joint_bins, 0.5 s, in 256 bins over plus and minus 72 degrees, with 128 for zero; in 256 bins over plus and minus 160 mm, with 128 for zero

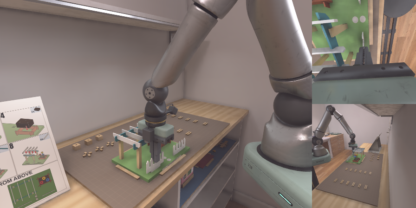R joints -12 28 -29 125 25 33 102, 438 -91 866, 0 0 -100, -68 73 0, 2. Torso joints 502. Base. Camera 521 447 1202, -15 -95 -27, -99 15 0

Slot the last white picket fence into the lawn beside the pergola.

129 129 129 128 129 127 127 0 128 128 128 128
